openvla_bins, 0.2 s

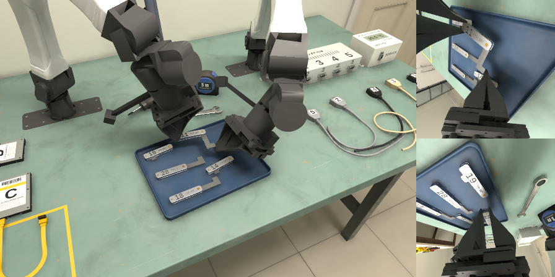R -77 -6 663, 39 57 72, -27 -68 68, 14. L 22 18 655, -55 73 39, 67 11 74, 0. Camera 1363, 1 -71 -71

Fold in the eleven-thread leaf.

127 128 129 128 127 129 14 116 133 126 130 119 140 0
